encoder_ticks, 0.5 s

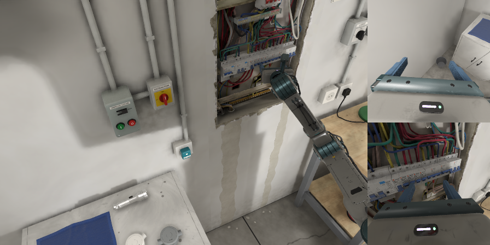R joints 51 67 99 -1 -95 36, 490 -776 496, 33 -93 -18, -94 -33 1, 74. L joints 21 115 81 -68 65 -19, 503 707 522, 76 12 -64, -6 -97 -25, 110. Torso joints 732. Camera 414 234 1103, 33 -65 -68, -92 -38 -9
2625,2815,3175,2038,964,2462,74,2289,3355,2969,1270,2782,1828,110,732

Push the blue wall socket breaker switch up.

2610,2855,3316,2072,854,2488,74,2287,3356,2968,1272,2781,1826,110,731
